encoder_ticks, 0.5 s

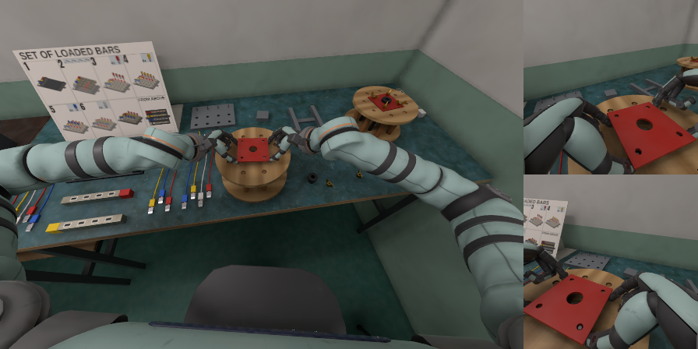R joints 56 45 -47 120 64 -70 104, 477 -2 120, -8 64 -77, 99 12 0, 35, tips 13 6 104, 13 72 106, 5 37 61. L joints 61 69 -60 132 53 -60 128, 464 96 121, 8 -64 -76, -99 -12 0, 35, tips 12 -7 104, 12 -72 105, 6 -37 61. Torso joints 236. Base. Head 3 49. Camera 138 4 499, 55 3 -83, 5 -100 -1
2687,2562,1509,3408,2774,1253,3236,35,13,6,104,13,72,106,5,37,61,2745,2837,1363,3553,2645,1362,3504,35,12,-7,104,12,-72,105,6,-37,61,236,0,0,2048,2082,2601

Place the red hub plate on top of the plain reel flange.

2682,2566,1509,3416,2775,1255,3234,40,13,3,104,13,76,106,5,37,62,2734,2848,1367,3566,2638,1359,3514,40,12,-4,104,13,-75,105,6,-37,63,236,0,0,2048,2081,2601
